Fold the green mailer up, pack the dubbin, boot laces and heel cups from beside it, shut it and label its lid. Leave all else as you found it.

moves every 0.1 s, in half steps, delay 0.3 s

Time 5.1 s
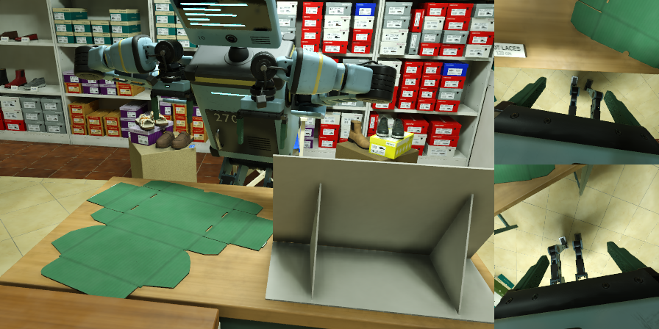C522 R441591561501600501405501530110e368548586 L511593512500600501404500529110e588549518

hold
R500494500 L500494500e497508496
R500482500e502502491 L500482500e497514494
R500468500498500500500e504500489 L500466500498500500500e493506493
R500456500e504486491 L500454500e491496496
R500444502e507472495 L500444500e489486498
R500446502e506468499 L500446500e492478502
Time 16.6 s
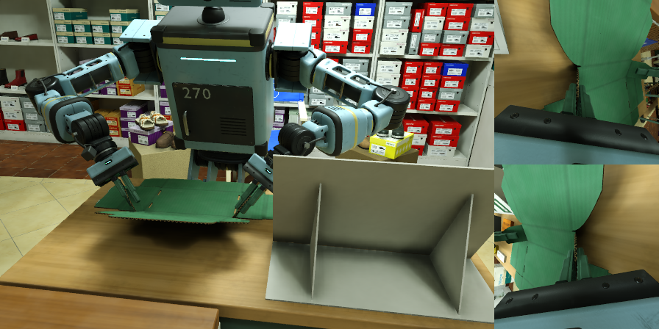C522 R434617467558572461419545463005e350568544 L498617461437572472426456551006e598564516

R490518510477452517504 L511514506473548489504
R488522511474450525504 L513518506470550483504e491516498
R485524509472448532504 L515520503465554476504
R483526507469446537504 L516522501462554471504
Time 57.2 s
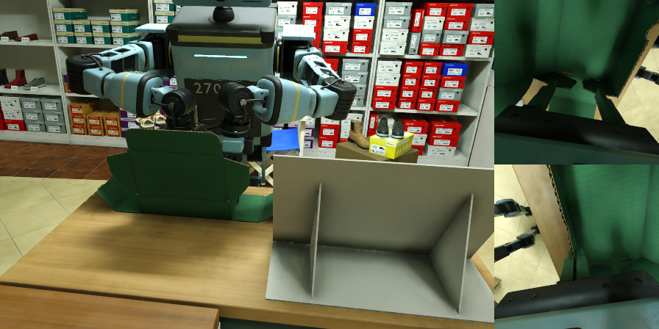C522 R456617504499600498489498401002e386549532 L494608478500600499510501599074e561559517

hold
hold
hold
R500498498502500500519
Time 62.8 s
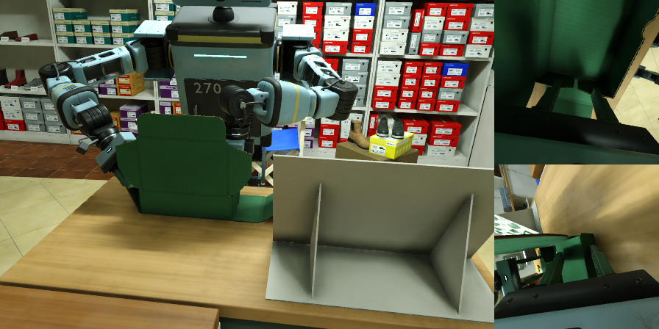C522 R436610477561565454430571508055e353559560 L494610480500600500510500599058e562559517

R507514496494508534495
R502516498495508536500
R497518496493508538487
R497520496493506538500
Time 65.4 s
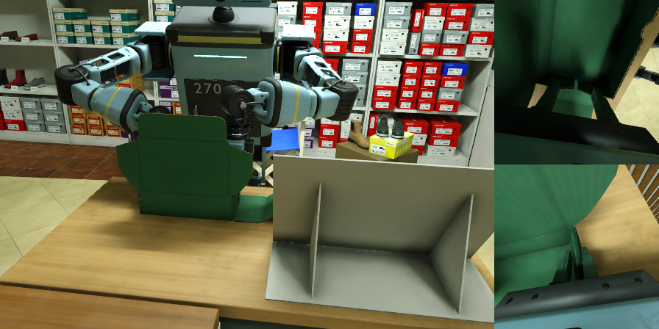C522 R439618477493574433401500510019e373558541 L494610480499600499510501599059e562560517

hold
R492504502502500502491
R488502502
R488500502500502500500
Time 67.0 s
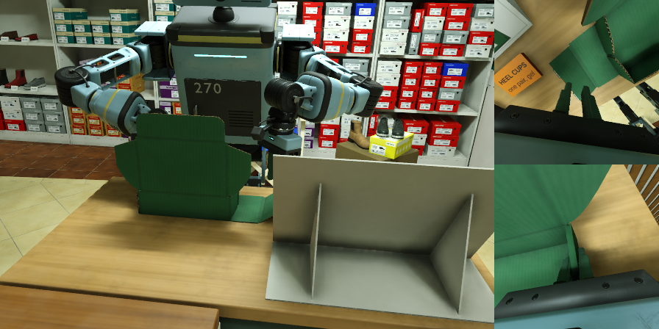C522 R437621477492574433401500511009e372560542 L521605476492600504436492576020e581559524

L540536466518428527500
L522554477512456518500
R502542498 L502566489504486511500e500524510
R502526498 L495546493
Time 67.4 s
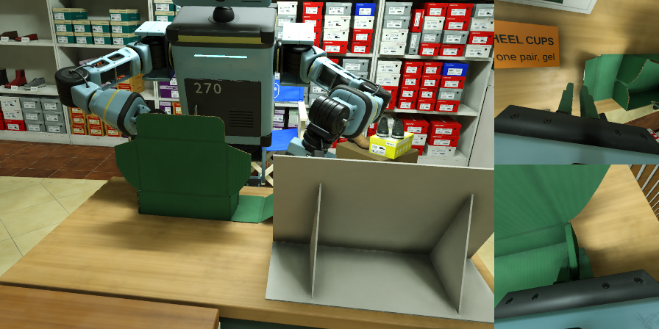C522 R437622477492576435401500511009e372560542 L532611470467594506409467523014e589564531

R502510498e502500498
R502506498
hold
hold
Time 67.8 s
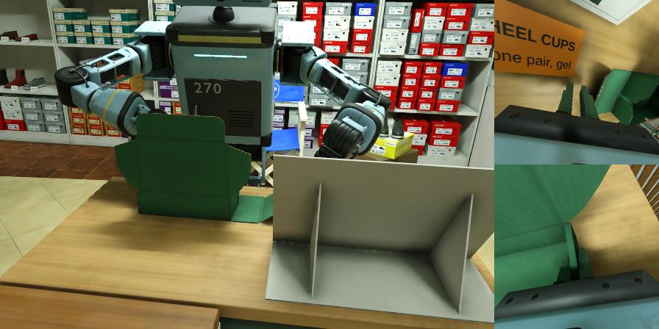C522 R437622478492576436401500511009e372560542 L534622468459591504409459510014e591569534

hold
hold
L500504500
L500506500
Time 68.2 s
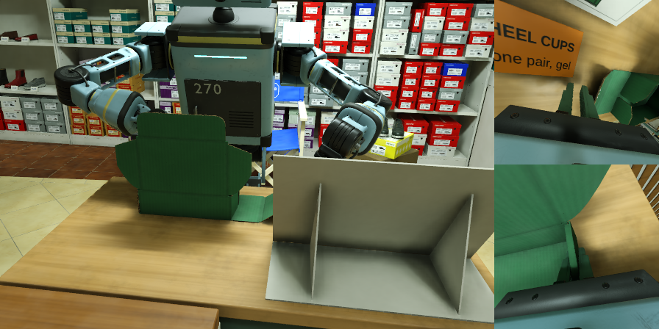C522 R437621478493576435401500511009e372559541 L534621467460591504409459510014e591570534

hold
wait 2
L463494497499498504504
L426484498494496509521
L423478503491494516500
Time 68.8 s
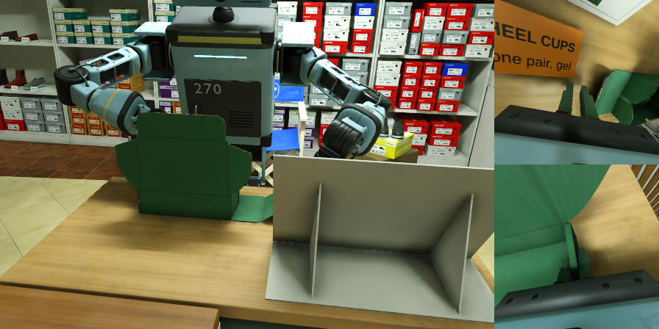C522 R437621478493576435401500511009e372559541 L534622468460591504409459510014e591570534

L438476506488492523520
L444478507490492533500
L448484506493492538507
L454494505496492542500e511530526
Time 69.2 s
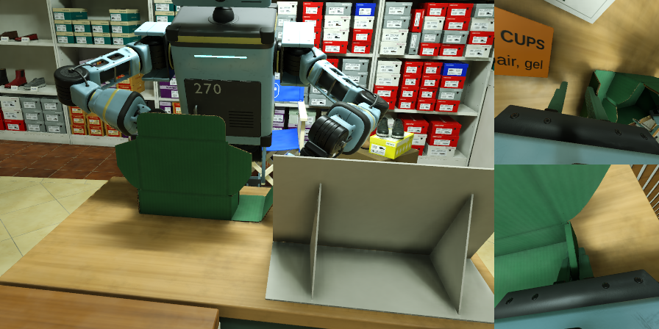C522 R437621478493576435401500511009e372559541 L522618467454589499412454509034e589571533

L456500505496492542500
L460498504493490528500
L460492506492490510491
L462486505490490500500
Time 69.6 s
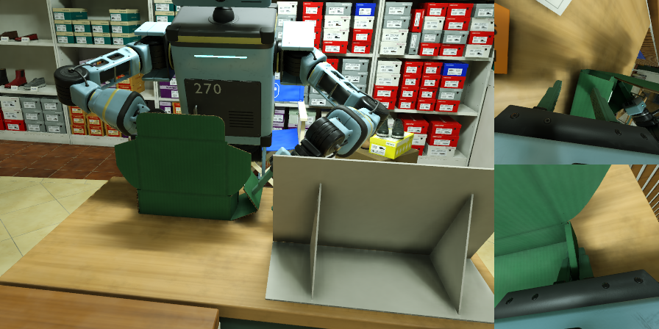C522 R437621477493576435401500511009e372559541 L511615468432573490426433508055e591577538

L466486505491490498500
L468486504491490498500
L466488503491490496504
L464494503490490492500
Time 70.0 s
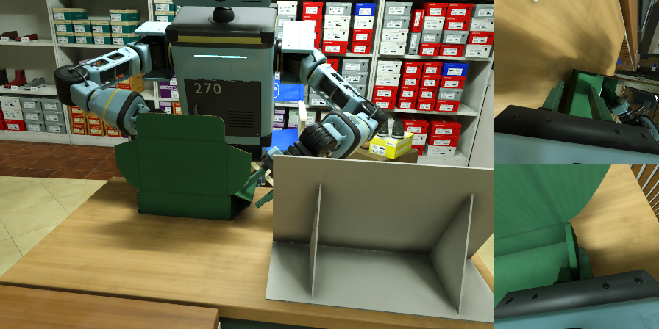C522 R437621477493576435401500511009e372558541 L503612469425563480434425507046e592581541

L464500503489490488505
L468508504488492480500
L478514502486492472500
L486514501486492470500
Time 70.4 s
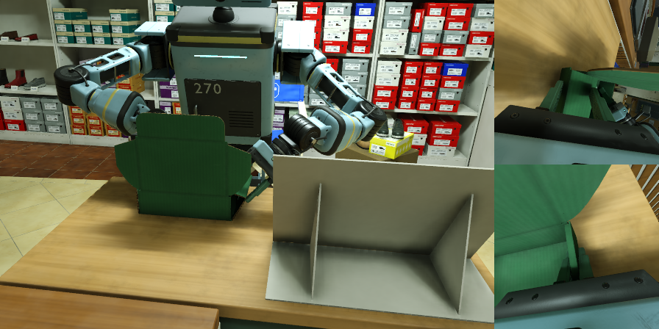C522 R437621477493576436401500511009e372558541 L496609470430564469431428507051e590580539

L492514500486492470495
L498516498484492469500
L500516498483494465489e471492479
L504520497485494464500
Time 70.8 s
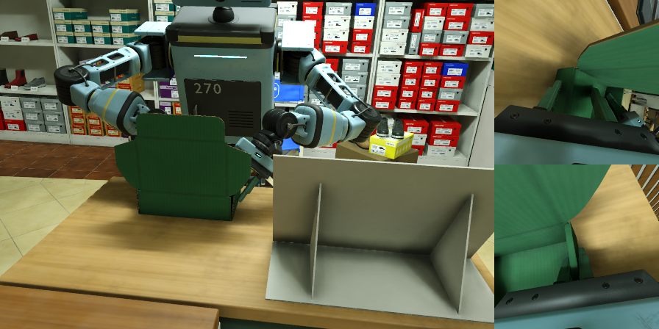C522 R437622477493576436401500511009e372558541 L490611471445572459418443509055e585580535

L502520498483496467490
L506524499483496465500
L504524499485498466490
L507522496486498470490
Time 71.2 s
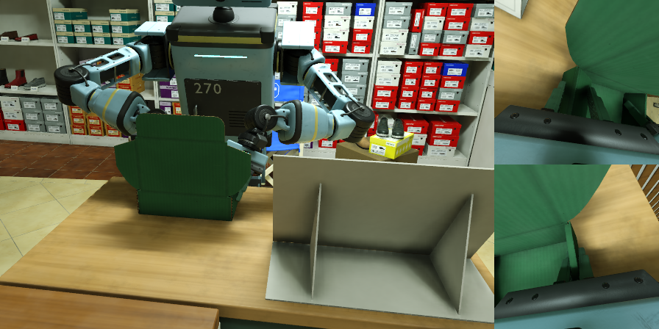C522 R437622477493576436401500511009e372558541 L490614470467578447406467510041e578579531

L508522498487500474494
L508522498493500483500
R504506497 L506518497499500494490
L504514497
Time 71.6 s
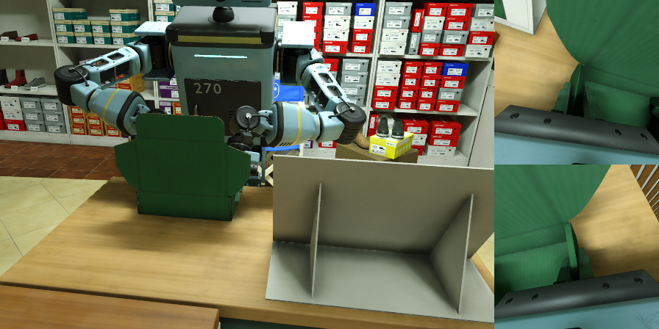C522 R436622477492576436401500511009e372558541 L491616470488576436401492510024e572579528

L502512498502500500503
hold
hold
hold
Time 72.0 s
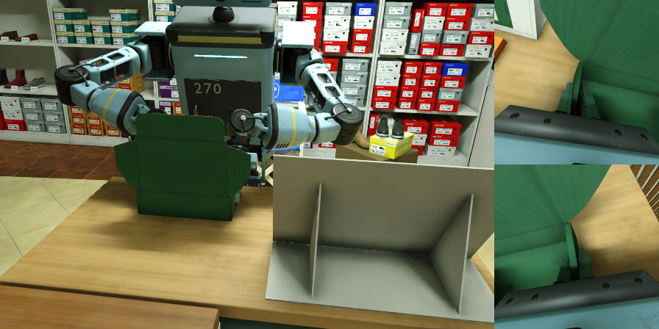C522 R437622477492576436401500511009e372558541 L492617470492573432401500511016e571580528

R500500498500500500500 L500500498500500500500
hold
hold
hold
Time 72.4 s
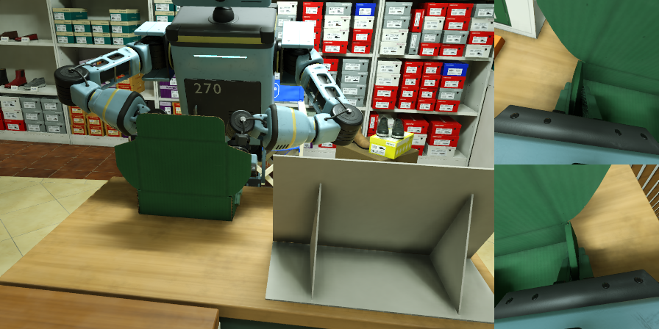C522 R437622477493576436401500511009e372559541 L492618470492574433401499511020e571580528

hold
R500502500 L502504502502500500500
L504506501504498497500
hold
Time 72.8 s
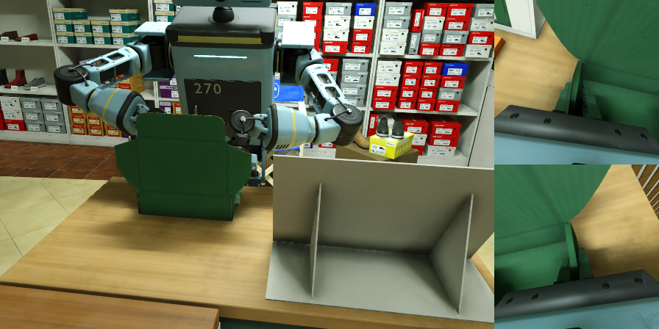C522 R437621477493577436401500511009e372558541 L492618470492573433401499511021e571580528

L502504500502500500500
hold
hold
L506502499500500498490
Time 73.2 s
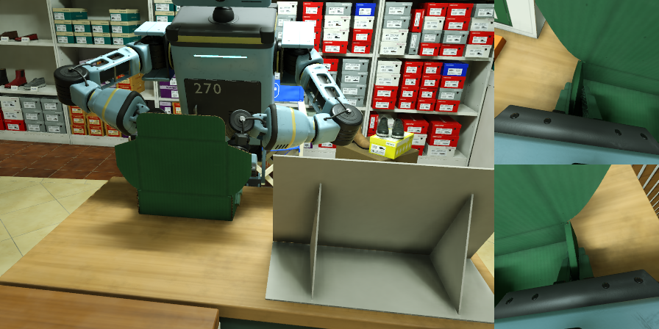C522 R437621477493577437401500511009e372558541 L492618470493574433401500510020e570580528

L510500498
L510500498500498500490
hold
hold
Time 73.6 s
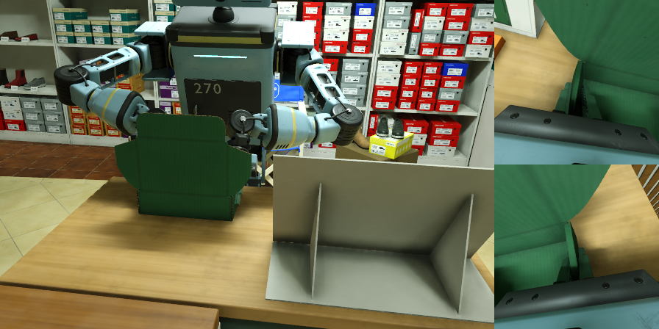C522 R437621477493577437401500511009e372558541 L492618470493574434401500511020e571580528

L504502499
L504512499502500498492
L504524499
L502532500500498498497
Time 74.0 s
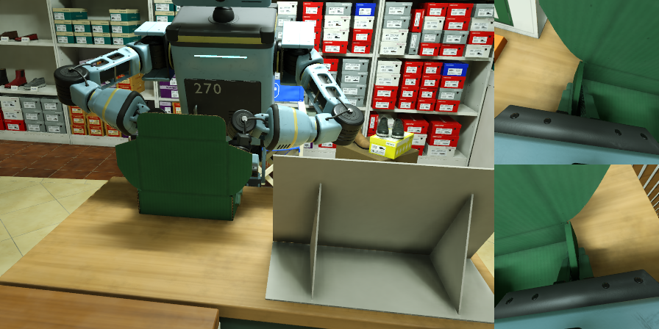C522 R437621477493577436401500511009e372558541 L493618470492574433401499511014e571580528

L502540500
L502548500
L500552500
L500550500502500498496
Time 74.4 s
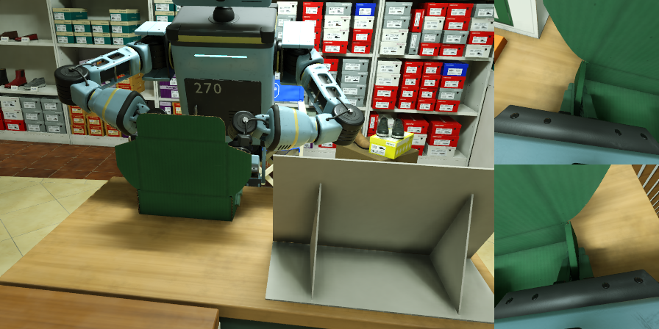C522 R437622478493577437401500511009e372558541 L494619470492574433401499511010e572581529

L502546498500500498508
hold
hold
hold
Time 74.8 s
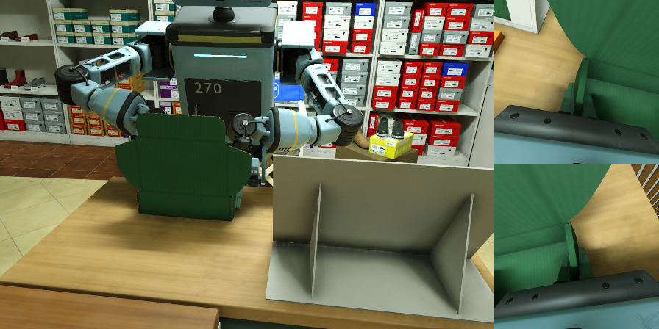C522 R437622478493577437401500511009e372558541 L494621470493576435401500511010e571581529

L501538496
L501522496
L501506496e504500501
L499502496
